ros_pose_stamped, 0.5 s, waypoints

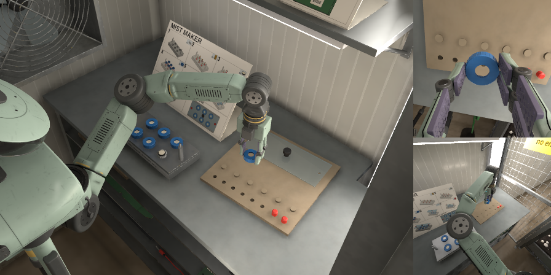R 716 -217 159, 1 0 -100, 26 -97 1, 43. Camera 33 -721 1074, 49 50 -71, 71 -70 0
pose: {position: {x: 0.7156, y: -0.2169, z: 0.1589}, orientation: {x: 0.991, y: 0.132, z: 0.007, w: 0.003}}
gripper: {position: 0.0425}

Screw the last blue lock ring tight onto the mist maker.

pose: {position: {x: 0.6486, y: -0.0794, z: 0.1635}, orientation: {x: 0.878, y: 0.479, z: 0.000, w: 0.000}}
gripper: {position: 0.0369}
